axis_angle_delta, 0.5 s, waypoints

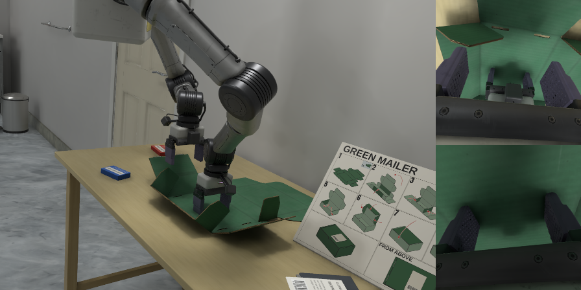R 313 -86 15, 0 0 -100, -86 -51 0, 85. L 224 12 128, 0 0 -100, 86 51 0, 94. Base. Camera 159 -1278 542, 12 96 -27, 99 -9 11

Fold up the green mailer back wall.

right position: 0.1 0.0 -1.2; rotation: 0.05 -0.99 0.12 0.1; gripper: 8.5
left position: 8.4 5.2 -1.3; rotation: 0.76 0.64 0.05 0.1
base: 0.0 0.0 0.0
